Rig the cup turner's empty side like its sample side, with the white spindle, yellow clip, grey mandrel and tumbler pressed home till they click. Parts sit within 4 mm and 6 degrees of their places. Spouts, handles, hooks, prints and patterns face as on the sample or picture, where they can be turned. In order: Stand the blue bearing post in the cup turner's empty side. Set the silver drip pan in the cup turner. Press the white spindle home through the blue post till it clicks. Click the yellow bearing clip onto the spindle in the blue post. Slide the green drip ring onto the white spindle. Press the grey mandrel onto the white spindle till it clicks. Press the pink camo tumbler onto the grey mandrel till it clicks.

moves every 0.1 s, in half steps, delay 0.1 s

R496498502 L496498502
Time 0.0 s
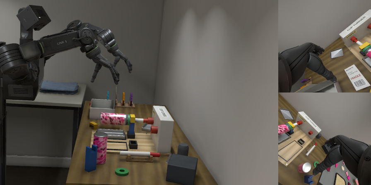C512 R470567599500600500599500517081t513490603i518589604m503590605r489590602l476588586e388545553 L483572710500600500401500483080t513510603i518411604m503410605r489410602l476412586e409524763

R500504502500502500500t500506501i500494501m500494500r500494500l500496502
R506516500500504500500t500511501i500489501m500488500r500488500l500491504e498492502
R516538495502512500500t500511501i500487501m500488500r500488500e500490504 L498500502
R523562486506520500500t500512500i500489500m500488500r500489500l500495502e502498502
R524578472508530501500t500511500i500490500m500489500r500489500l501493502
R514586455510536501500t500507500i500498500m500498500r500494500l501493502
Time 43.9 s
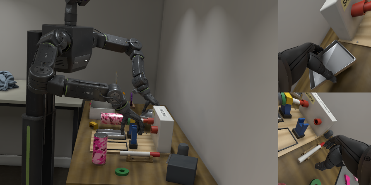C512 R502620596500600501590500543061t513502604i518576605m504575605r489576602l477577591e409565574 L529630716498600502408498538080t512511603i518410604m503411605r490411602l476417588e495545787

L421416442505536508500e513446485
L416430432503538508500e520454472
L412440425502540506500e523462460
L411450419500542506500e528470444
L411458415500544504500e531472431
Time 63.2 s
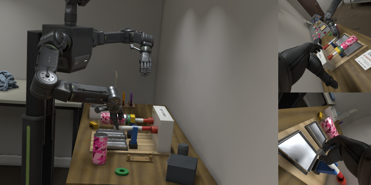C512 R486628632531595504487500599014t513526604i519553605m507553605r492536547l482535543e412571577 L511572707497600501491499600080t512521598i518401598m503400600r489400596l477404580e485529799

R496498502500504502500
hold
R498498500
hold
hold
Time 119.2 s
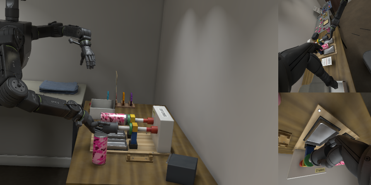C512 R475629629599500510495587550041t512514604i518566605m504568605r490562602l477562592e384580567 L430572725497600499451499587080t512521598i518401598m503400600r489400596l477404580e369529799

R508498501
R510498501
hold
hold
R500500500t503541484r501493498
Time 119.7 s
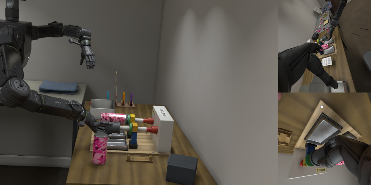C512 R478629630599500510495587550041t512514604i518566605m504568605r490562602l477562592e386580567 L430572725497600499451499587080t512521598i518401598m503400600r489400596l477404580e369529799

hold
hold
R498498500
R500498500
R504498502
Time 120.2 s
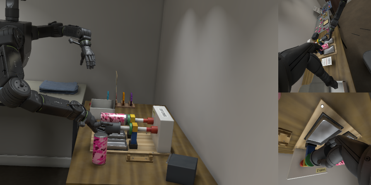C512 R478629630599500510495587550041t512514604i518566605m504568605r490562602l477562592e386580568 L430572725497600499451499587080t512521598i518401598m503400600r489400596l477404580e369529799

R512498501
R522498502
R530498502
R536498503
R538498503
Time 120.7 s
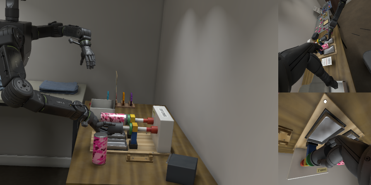C512 R482629630599500510495587550041t512514604i518566605m504568605r490562602l477562592e389580569 L430572725497600499451499587080t512521598i518401598m503400600r489400596l477404580e369529799

R536498503
R530498504
R526498502
R526496502
R532498501
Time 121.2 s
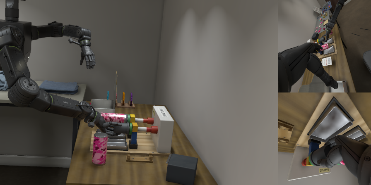C512 R488629631599500511495587550041t512514604i518566605m504568605r490562602l477562592e394579572 L429572725497600499451499587080t512521598i518401598m503400600r489400596l477404580e369529799

R534498501t505544480i499474493m500485496r500495499
R534498501t505545480
R536498501
hold
R526498500
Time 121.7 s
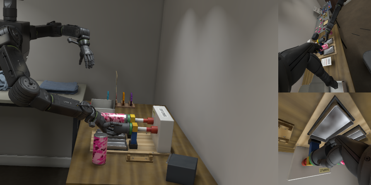C512 R489629631599500511494587550041t512514604i517566605m503568604r489562601l477562592e396579573 L428572725497600499451499587080t512521598i518401598m503400600r489400596l477404580e369529799

R512498499
R506498500
R506498500
hold
hold
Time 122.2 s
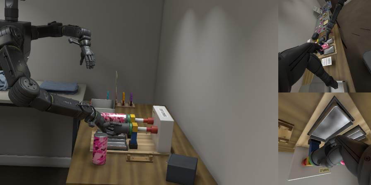C512 R489629631599500511494587549041t512514604i517566605m503568605r489562602l477562592e395579572 L430572725497600499451499587080t512521598i518401598m503400600r489400596l477404580e369529799

hold
hold
R508498501
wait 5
R504498500t502525494i500486498m501492499r500497500
R500498500500500500500t499500500i500499500m500499500r500499500
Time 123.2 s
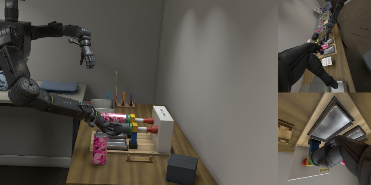C512 R489629631599500511495587549041t512514604i517566605m503568605r489562602l477562592e395579572 L430572725497600499451499587080t512521598i518401598m503400600r489400596l477404580e369529799

Rt500499500i500501500m500501500r500501500l500501500
R498498500t500499500i500502500m500502500r500502500l500502500
R492496499t500499500i500502500m500502500r500503500l500503500
R480496498t500499500i500502500m500503500r500503500l500504500
R457498495t500491499i500508500m500508500r500509500l500511500
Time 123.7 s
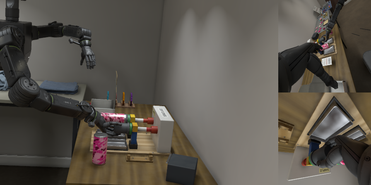C512 R488629631599500511495587549047t512511604i518569605m503571605r489564602l477564592e394579572 L430572725497600499451499587080t512521598i518401598m503400600r489400596l477404580e369529799

R437498493t500487500i500512500m500513500r501514500l500512499
R427496492508506505500t500485500i500515499m501516500r501516500l500512497
R427492492517514513500m501511500r501512500l500509496
R437486491524522518500i500504500m501504500l500507497
R447480490528526520500i500499501m500498500
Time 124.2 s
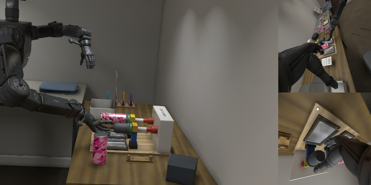C512 R475629629600505506493583555081t512494604i518586605m503589605r490584602l477581589e386579567 L430572725497600499451499587080t512521598i518401598m503400600r489400596l477404580e368529799

R459474489530528520500m500496500e470492482
R467472487530528520500e477490484
R473470486530528520500
R477468486530530520500
R481468483530530520500
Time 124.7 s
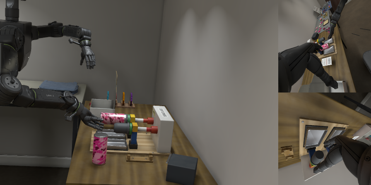C512 R466623626597521487495568574079t512493604i518585606m503585605r490585602l477585588e380576562 L430572725497600499451499587080t512521598i518401598m503400600r489400596l477404580e369529799

R483468483530530520500
R487468483530530520500
R491468483530530520500
R493468483530532520500
R495468482530532518500
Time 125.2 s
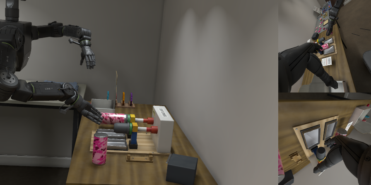C512 R463617621587541473505549587079t512493604i518585606m503585605r490585602l477585588e378572559 L430572725497600499451499587080t512521598i518401598m503400600r489400596l477404580e369529799

R495470482530532518500
R496470480530532518500
R498472478528532518500
R500472478528532518500
R502474478527534516500
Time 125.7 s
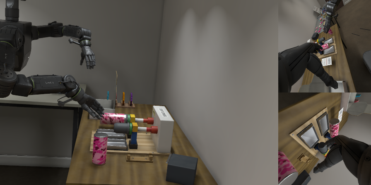C512 R462611617572560464522530593079t512493604i518585606m503585605r490585602l477585588e378568557 L430572725497600499451499587080t512521598i518401598m503400600r489400596l477404580e369529799

R502474478527534516500
R504474478527534516500
R504476476527534516500
R506476473527534516500
R506478473527534516500
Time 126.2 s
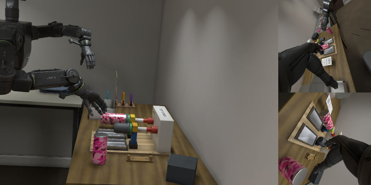C512 R463606611553576462543514589079t512493604i518585606m503585605r490585602l477585588e378564555 L430572725497600499451499587080t512521598i518401598m503400600r489400596l477404580e369529799

R508480471525536514500e500500500
R510482471525536514500e500506502
R510482469525536514500e500506502
R512484469525536514500
R511486467525536512500
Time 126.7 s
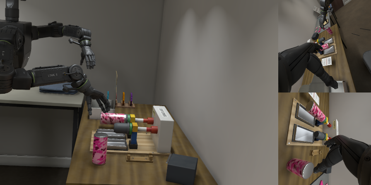C512 R465603605533589467565504576079t512493604i518585606m503585605r490585602l477585588e378564555 L430572725497600499451499587080t512521598i518401598m503400600r489400596l477404580e369529799

R513490467525536512500
R513494465525538512500
R513498463525538512500
R513504463525538512500
R513510461523538512500
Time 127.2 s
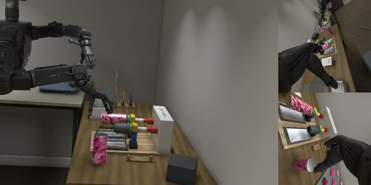C512 R468602597515597479584498554079t512493604i518585606m503585605r490585602l477585588e378565555 L430572725497600499451499587080t512521598i518401598m503400600r489400596l477404580e369529799

R515516463523538510500
R513524465523538510500
R510532471521536510500
R506536477519534509500
R503532486514526505500
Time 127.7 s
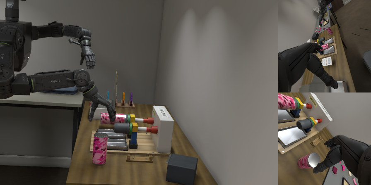C512 R471607590502600494596499528079t512493604i518585606m503585605r490585602l477585588e378569557 L430572725497600499451499587080t512521598i518401598m503400600r489400596l477404580e369529799

R500524494510518503500
R498514498
hold
R498500500
hold
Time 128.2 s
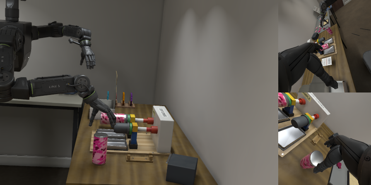C512 R471612589500600500598500517079t512493604i518585606m503585605r490585602l477585588e378573559 L430572725497600499451499587080t512521598i518401598m503400600r489400596l477404580e369529799

hold
R498504500t500506500i500498500m500495500r500495500l500496502
R496512500
R496528500i500498499m500496500
R496540500t501500500i500498500m500499500
R498546500t500506501i500498500m500498500
R498546500t501500500m500499500
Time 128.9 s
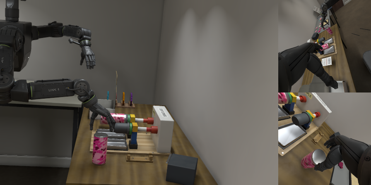C512 R471617589500600500598500517069t513499604i518581606m504580605r490580602l477581590e377574560 L430572725497600499451499587080t512521598i518401598m503400600r489400596l477404580e369529799

R498542500t500499500
R496538500
R496528500
R496516500
R498506500
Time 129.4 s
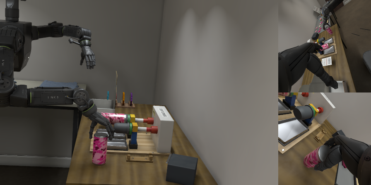C512 R471626589500600500598500517068t513499605i518580606m504579605r490580602l477581590e376578562 L430572725497600499451499587080t512521598i518401598m503400600r489400596l477404580e369529799

R498502502
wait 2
R498498500
Rt500502500i500499500m500497500r500497500l500498501
Rt500508500i500493500m500492500r500491500l500493502
Rt500511500i500490500m500488500r500488500l500489502
